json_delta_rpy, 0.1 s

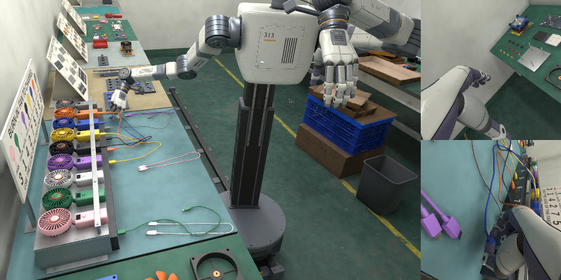R -102 -708 18, 20 -56 -80, 94 33 1, 5, tips 18 33 106, 18 60 108, 6 45 62, -10 43 56, -22 42 51. L 607 -16 498, 0 0 -100, -100 0 0, 96, tips 15 12 123, 21 -106 124, 4 -106 125, -13 -107 122, -28 -104 102. Base. Camera 1285 -321 791, -84 6 -54, 4 100 5

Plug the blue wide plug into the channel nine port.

{"right": {"position": {"x": 0.6, "y": -0.5, "z": -0.4}, "grip": 0.00}}
